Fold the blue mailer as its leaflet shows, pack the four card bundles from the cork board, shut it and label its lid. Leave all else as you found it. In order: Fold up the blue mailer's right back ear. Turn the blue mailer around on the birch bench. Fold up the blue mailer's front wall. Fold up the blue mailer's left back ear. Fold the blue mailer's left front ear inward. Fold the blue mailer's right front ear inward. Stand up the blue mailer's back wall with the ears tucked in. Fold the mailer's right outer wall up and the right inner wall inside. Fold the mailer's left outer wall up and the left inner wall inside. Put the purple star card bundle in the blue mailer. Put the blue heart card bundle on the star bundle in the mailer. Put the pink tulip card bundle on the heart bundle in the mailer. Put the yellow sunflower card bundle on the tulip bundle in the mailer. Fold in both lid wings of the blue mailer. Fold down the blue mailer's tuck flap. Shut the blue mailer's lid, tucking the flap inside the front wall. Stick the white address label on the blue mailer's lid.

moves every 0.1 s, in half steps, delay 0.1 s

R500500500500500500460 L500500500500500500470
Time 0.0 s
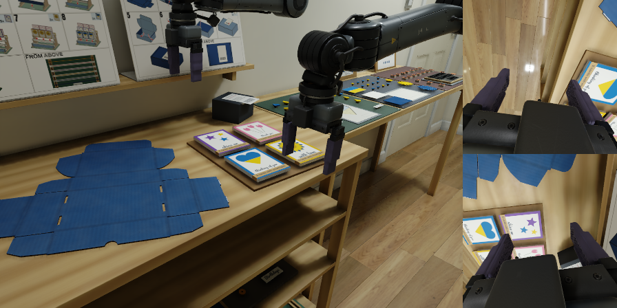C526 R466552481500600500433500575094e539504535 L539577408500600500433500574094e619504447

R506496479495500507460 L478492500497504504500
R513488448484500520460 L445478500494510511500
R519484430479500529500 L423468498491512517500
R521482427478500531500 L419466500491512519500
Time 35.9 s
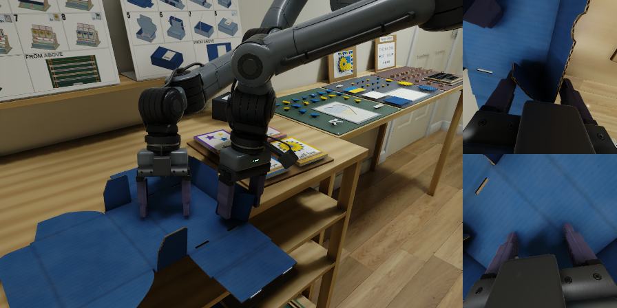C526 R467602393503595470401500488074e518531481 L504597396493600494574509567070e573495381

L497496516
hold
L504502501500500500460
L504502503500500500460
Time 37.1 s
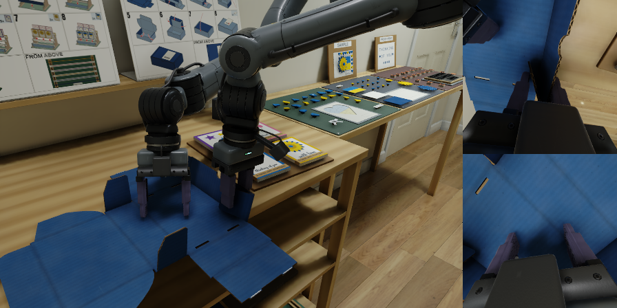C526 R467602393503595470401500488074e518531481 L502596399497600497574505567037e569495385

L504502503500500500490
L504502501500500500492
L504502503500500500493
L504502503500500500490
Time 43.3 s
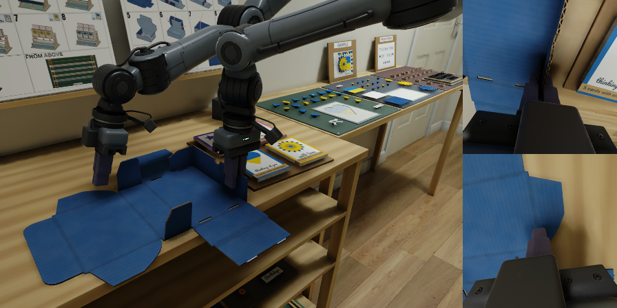C526 R429595409480596482433500574000e503519481 L502596416496600496574505567011e565496391

hold
hold
hold
R504502503
hold
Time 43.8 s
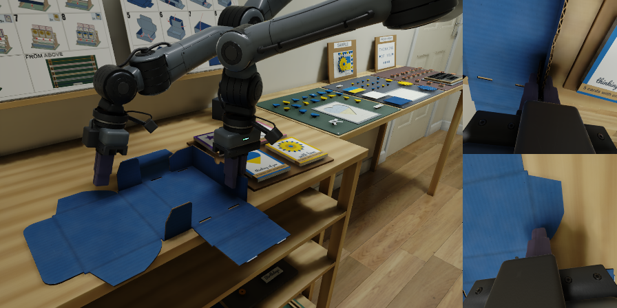C526 R429595409479596481433500574000e503519481 L502596416496600496574505567011e565496391

R502502502
hold
hold
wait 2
Re493498507
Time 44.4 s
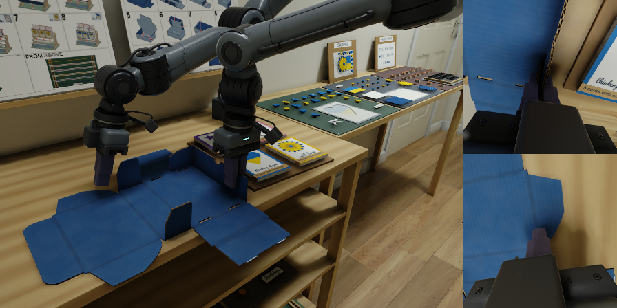C526 R430595409479596481433500574000e503520481 L502596416496600496574505567011e565496391

R507500507502500498500
R516498523505502497500
R529490532505504493500
R531474532505502493500
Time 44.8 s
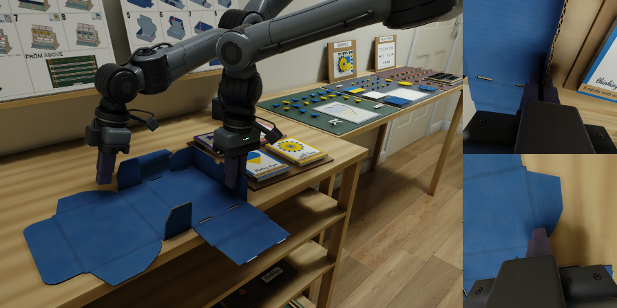C526 R431594411480597483434499575000e504523484 L502596416496600496574505567011e565496391

R528462525505500493500
R532466528507500493500
R535472533507500493500
R540484538508500491500 L502508500500498500500
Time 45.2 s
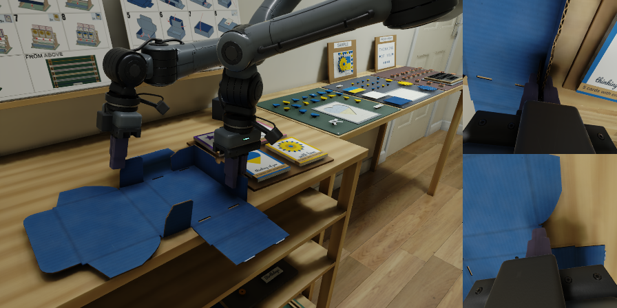C526 R437587417485598487434500575000e509532489 L502596416496600497575505566011e565496391

R544492540508500491500
R547502543508500489500
R551512544510500488500 L500508498
R551522546512500488500
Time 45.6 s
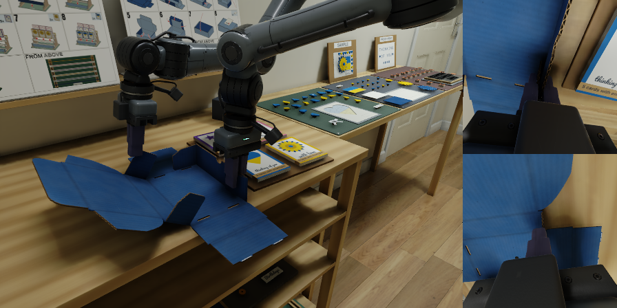C526 R446584425491599492434500575000e514539495 L502596416497600497576504565011e565496391

R549528545510500488500
R544528540508500489500
R537524533507500493500
R528520527
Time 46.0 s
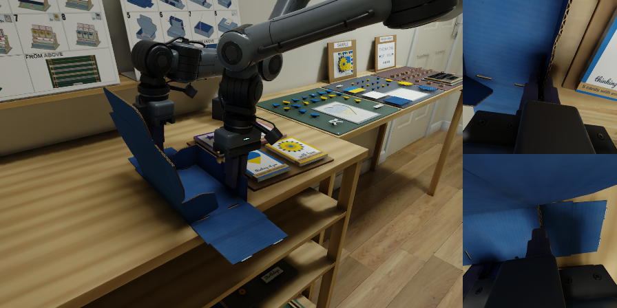C526 R456587434498600498434500575000e520544499 L502596416497600497576504565011e565496391

R519514520
R510514510
R503514505
hold
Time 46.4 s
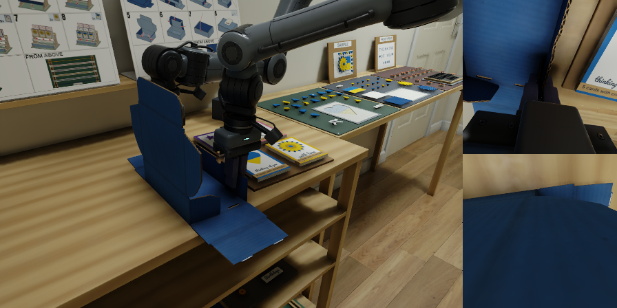C526 R461590438499600500434499575000e523547503 L502596416496600497576504565011e565496391

R498508500
hold
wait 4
R500502500500506498500
R502498502500510498500
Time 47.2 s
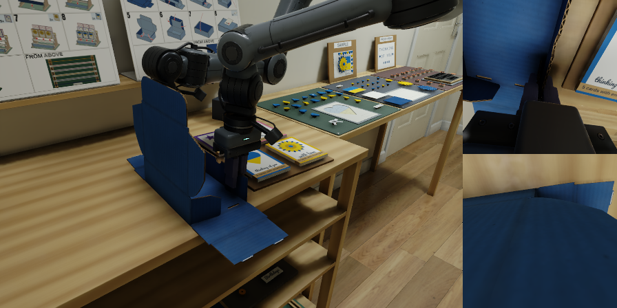C526 R461590438500600500434499575000e523547503 L502596416496600497576505565011e565496391

R504498509
R507502516
R506508513500502500500
R503512505 L502508498498498500540
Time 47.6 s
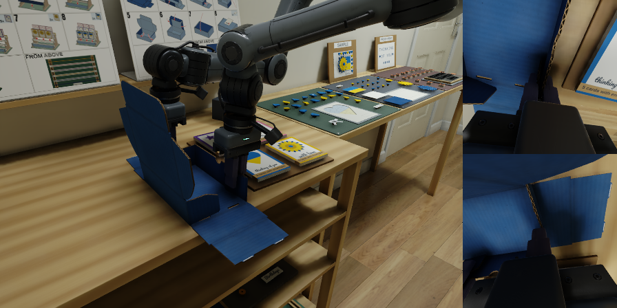C526 R462589440500600500437500578000e524548504 L502596416496600497575505566011e565496391

L502508498498498500540
L502508498500498500540
L502508498500498500540
L502506498498498500540
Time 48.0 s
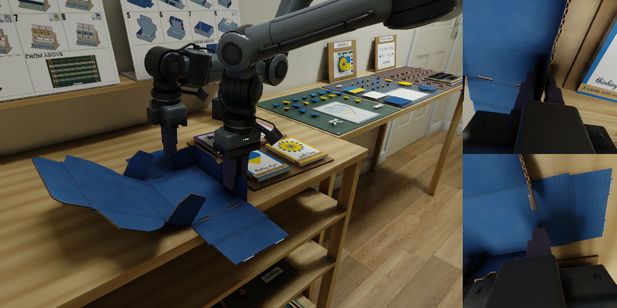C526 R462591440500600500438500578000e524548505 L502597416496600497575505566028e565496391

L502502500498498500534
hold
hold
hold
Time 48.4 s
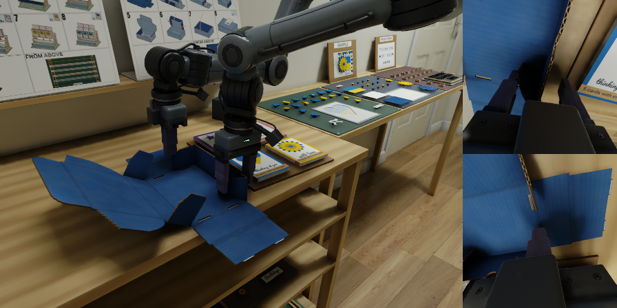C526 R462591440500600500438500578000e524548505 L502597416496600496574505567072e565497391

hold
L496498499
L473490493
L453478488
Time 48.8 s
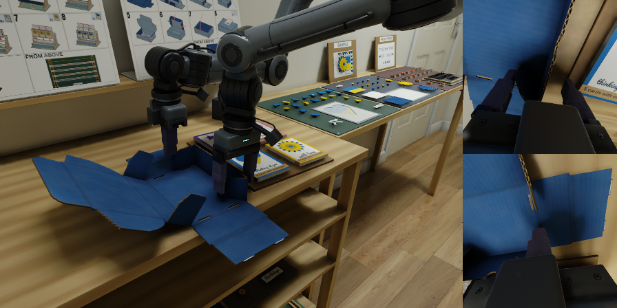C526 R462591440500600500438500578000e524548505 L501597416496600496574505567076e565496391

L463450489
L483430493500494500480
R500504500 L497450495502456500500
L500484500504414503500
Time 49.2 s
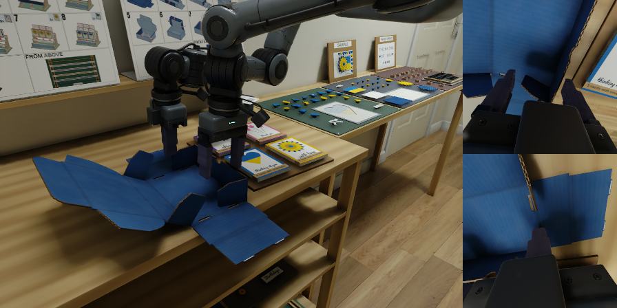C526 R462591440500600501438500578000e524548505 L494585414496600496570505572076e561491394

L502502500504396503500
L502502498504400503500e506514499
L502502490503424505500e504494491
L501504482501450504500
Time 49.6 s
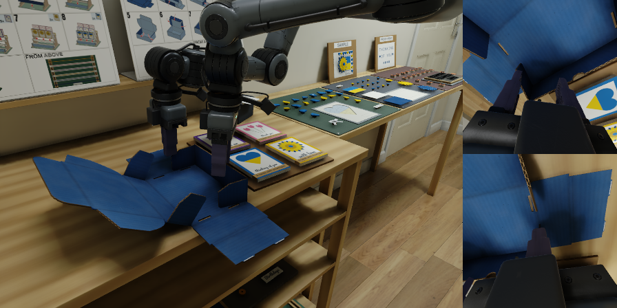C526 R462591440500600500438500578000e524548504 L494585413496600497504503600056e562494394

L502504476499462504500
L504504478499464506500
L502504478501466506500
L502504478501466504500
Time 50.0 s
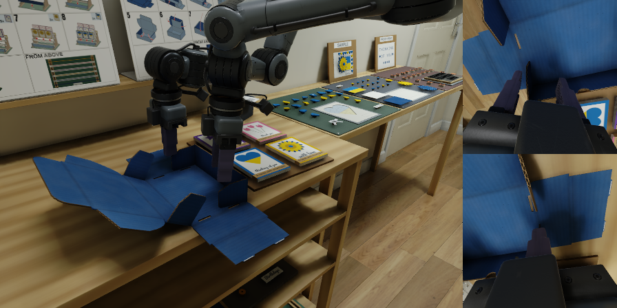C526 R462591440500600501438500578000e524548505 L495586408493600495473503596056e565495391

L502502476499464504500
L502502476501464504500
L502504476501466504500
L504504478499468504500
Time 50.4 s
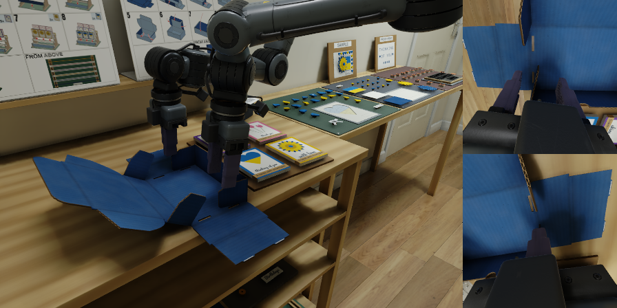C526 R462591440500600501438500578000e524548505 L495586403492599494448501585056e567497388

L502502488499480504500
hold
hold
hold
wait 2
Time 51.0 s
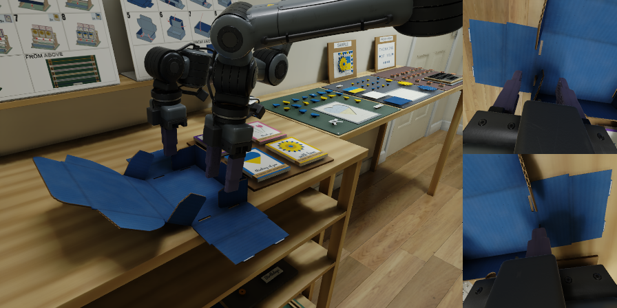C526 R462591440500600501438500578000e524548505 L495586400490599493438500578056e569498387

L498498500
hold
hold
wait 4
Re507500493
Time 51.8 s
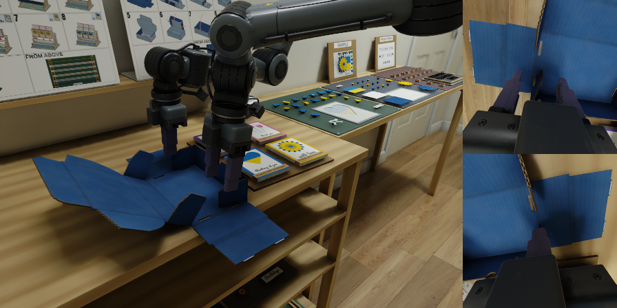C526 R462591440500600501438500578000e524548505 L495586400490599493438500578056e569498387

R500496498 L502506500500500500488
R495464493498500502500 L504530499498500502500
R482434485497498504500e489484470 L508554499495498505500
R458444464495498507500e470470462 L508566499495498507500
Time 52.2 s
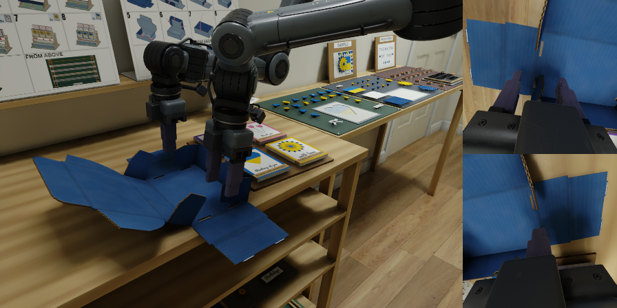C526 R461585439499600500438500578000e525548503 L496591400490599491438500578056e569499387

R442472449492500509500 L506562499495500507500
R457490466 L504538501497500506500
R486498489498500502500
hold
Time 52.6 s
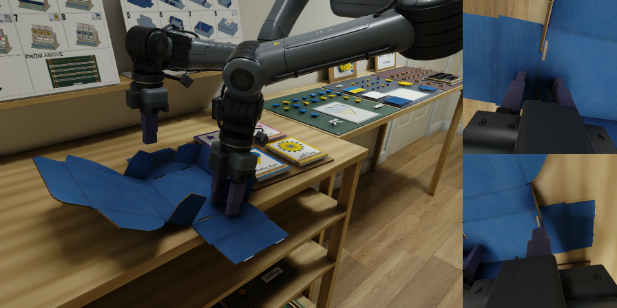C526 R452579432495600496437500578000e517541496 L497601400485598488437500578044e572506387

L500500498500500500460
L500498498500500500460
L500498500500500500460
L500500500500500500461
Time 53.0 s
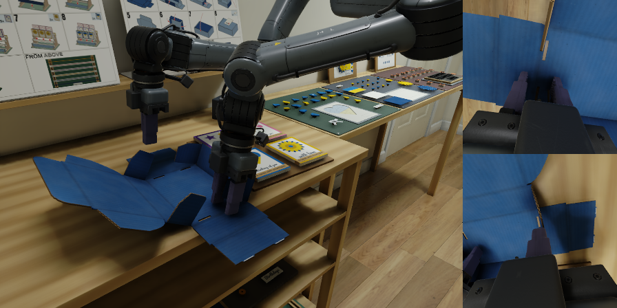C526 R452580432495600496437500578000e518541496 L497601400485598488437500578032e572506387

R500500500
hold
R495500495500500502500
R468498472497500506500 L500504500503500496500
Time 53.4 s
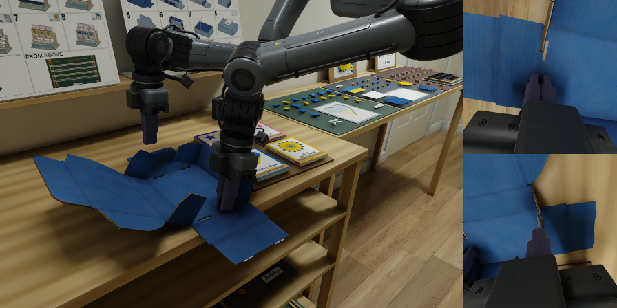C526 R452580432495600496437500578000e518541496 L497601400485598488437500578006e572506387

R442498449492500509500 L498508500505500495500
R435520446493500507500 L496512499505500495500
R452546461497500504500 L498514500505500495500
R498532500 L500514500
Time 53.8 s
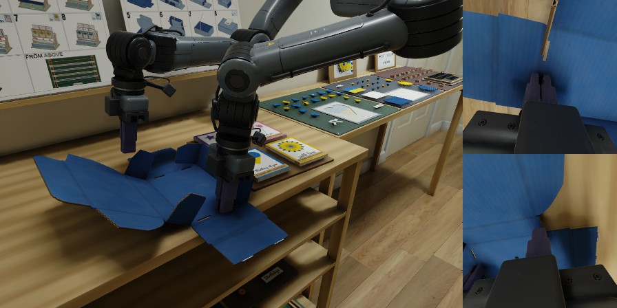C526 R440583422490599492437500578000e509534492 L497602400491599492437500578006e570506390

R542504536
R558500549503500496500
R553506546508500491500
R551516544508500489500 L502508502500500502500
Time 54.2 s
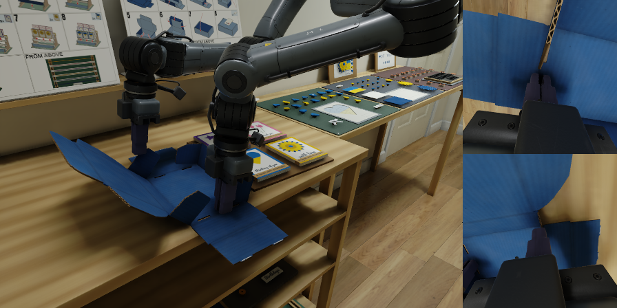C526 R448584428491599493437500578000e514539496 L496602400492599493437500578006e569506391

R553522544508500489500
R548522539508500489500
R541520534508500491500
R532516526505500495500
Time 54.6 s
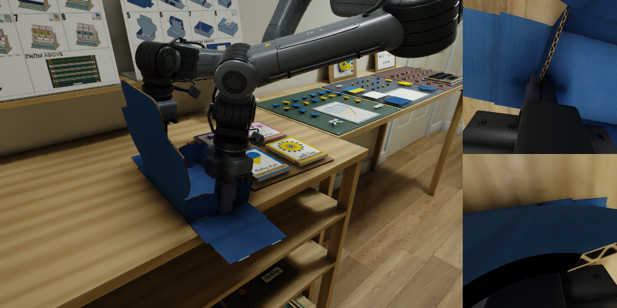C526 R458588436498600498437500578000e521545500 L496603400491599493437500578006e569506391

R525514521
R516516513
R511520508
hold
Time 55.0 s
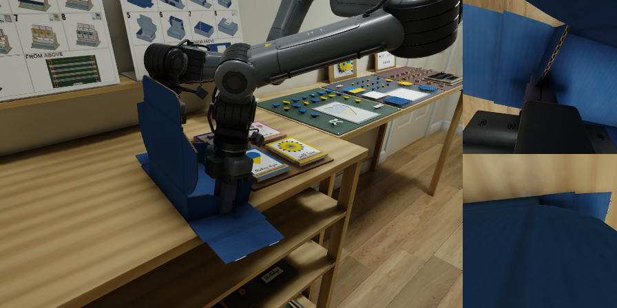C526 R461589439499600499437500578000e525548502 L496603400491599494437499578006e569506391

hold
hold
hold
L506504501
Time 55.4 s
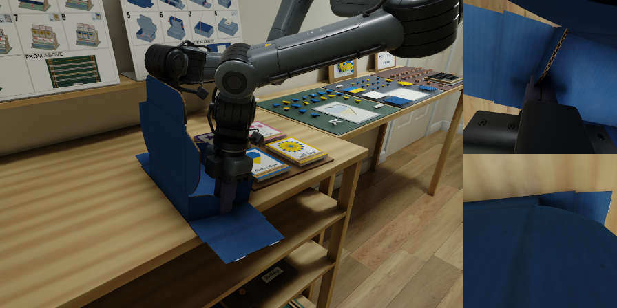C526 R461589439499600500437500578000e526548503 L496603400491599494437499578006e569506391

L506500501498500502538
hold
L504500501
hold
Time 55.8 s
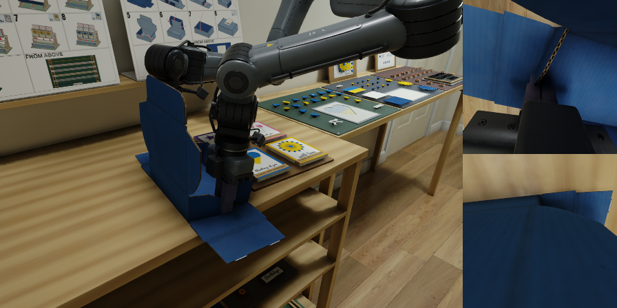C526 R461589440499600500437500578000e525548502 L497602400490599493437499578010e570506390

hold
hold
L498500500500502500500
L477498490500510500500
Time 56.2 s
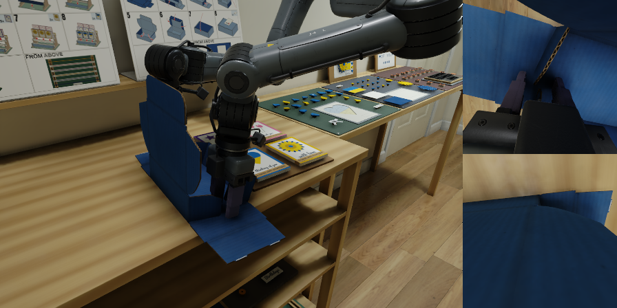C526 R461589440499600499437500578000e525548503 L497602400490599493437500578044e570506390

L459498480500518500500
L468498484
L491500494500504500500
hold
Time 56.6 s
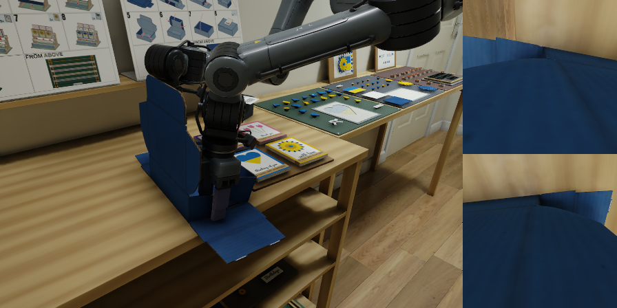C526 R461589440499600499437500578000e526548503 L490602397490599494444500583044e565504396

L504502503500500500460
L504502503500500500460
L502502500500500500460
L502500500500500500460
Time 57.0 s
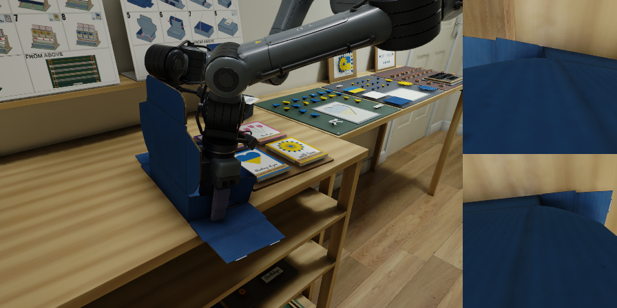C526 R461589439499600499437500578000e525548503 L490602397490599494445500583035e565504396

L502500502500500500472
hold
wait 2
L499502504
L499508504
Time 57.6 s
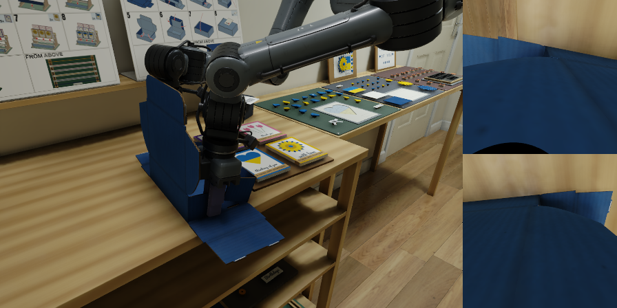C526 R461589439499600500437500578000e525548503 L491602397490599493444500583006e565504396

R504510503 L499512504
R504490503 L499514504
R505472505
R524472525497510504500
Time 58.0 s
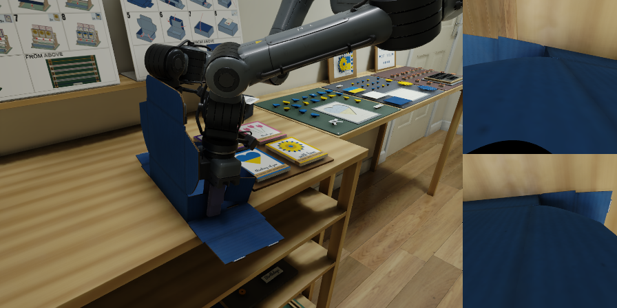C526 R462588440499600500437500578000e525548502 L490602397490599493444500583006e565504396

R543486542492518509500
R536498535495512507500
hold
hold
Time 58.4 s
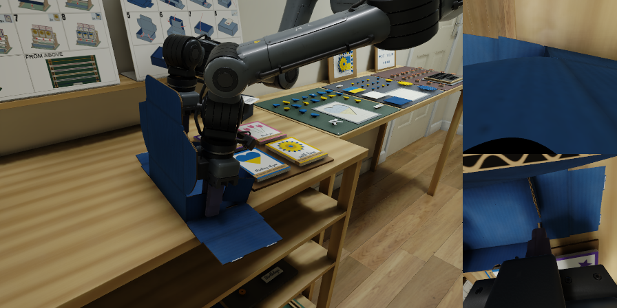C526 R468585446495600497444500583000e533552509 L490602396489599493444500583006e564504397

hold
R505508507500502502500
R507514507498504502500
R498518502501502496500
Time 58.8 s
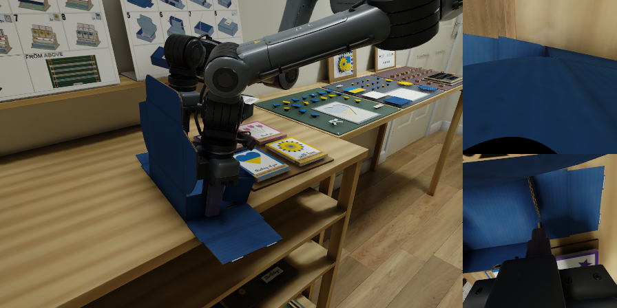C526 R468585446494600496444500583000e534553510 L490602396489599493444500583006e565504397

R485518491505500493500
R482520489506500491500
R485520491505500493500
R492516497
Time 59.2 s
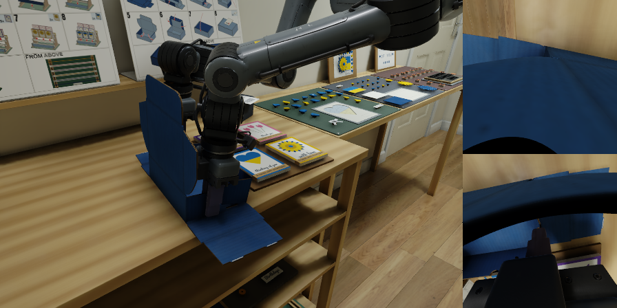C526 R466589444498600499445500584000e531551507 L490602396489599493444500583006e565504397

R498512502502500498500
R504508503
hold
hold
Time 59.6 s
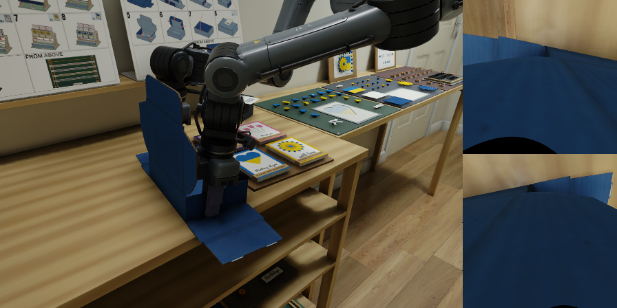C526 R464591443500600501445500584000e528550505 L490602396489599493444500583006e565504396

hold
L505508505
L505502505500500498537
L505500505
R504506503
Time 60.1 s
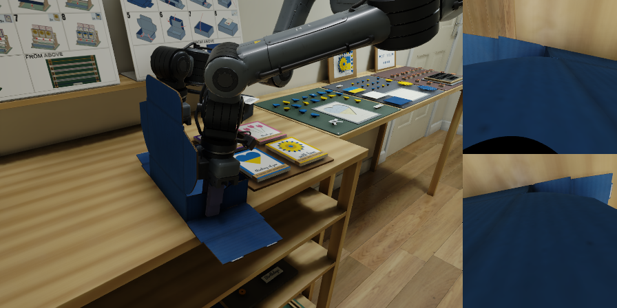C526 R464591444500600501445500584000e528550505 L490602397490599493444500583006e564504397

hold
hold
hold
hold
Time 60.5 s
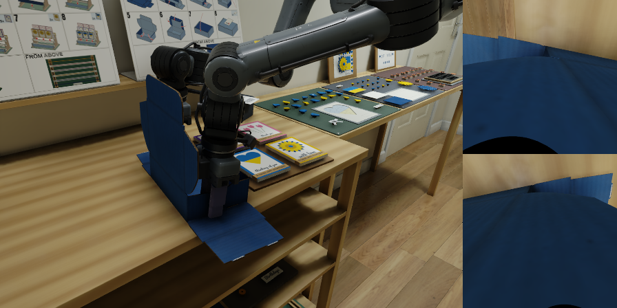C526 R464591444500600500445500584000e528550505 L490602397490599494444500583030e564504397

hold
hold
L509502506500502500500
L514502511500504500460
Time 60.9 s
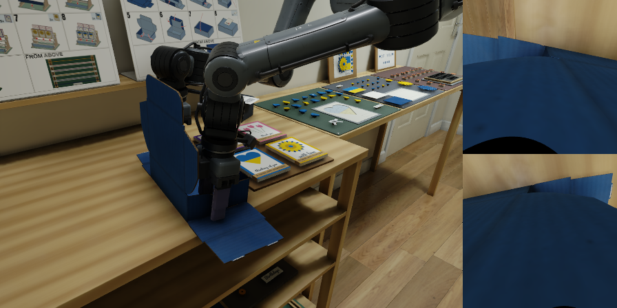C526 R464591444500600500445500584000e528550505 L490602397490599493444500583043e564504397

L513502508500502500460
L506502503500500500460
hold
L500500500500500500460
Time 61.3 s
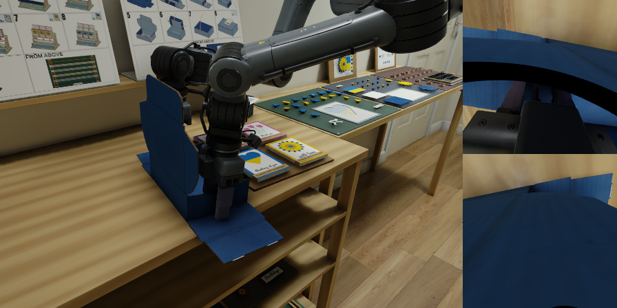C526 R464591444500600500445500584000e528550505 L492602399490599494446500584040e566505394

hold
hold
hold
R504506501 L502502500
R510506492 L500506500
